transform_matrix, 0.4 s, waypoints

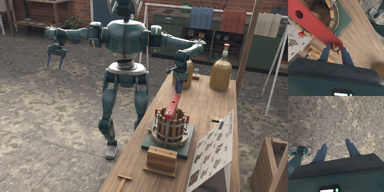R 363 -417 321, 35 -19 -92, 37 -87 32, 60. L 479 363 270, -1 1 -100, -96 -29 1, 35. Base. Camera 1811 193 913, -89 -2 -46, -5 100 5
right matrix: 0.862 0.367 0.349 0.363 0.448 -0.874 -0.186 -0.417 0.237 0.317 -0.918 0.321; gripper: 0.060
left matrix: 0.288 -0.958 -0.015 0.479 -0.958 -0.288 0.008 0.363 -0.012 0.012 -1.000 0.270; gripper: 0.035
base: 0.000 0.000 0.000

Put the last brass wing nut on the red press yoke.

left matrix: 0.271 -0.962 -0.014 0.479 -0.962 -0.272 0.012 0.363 -0.016 0.010 -1.000 0.288; gripper: 0.040
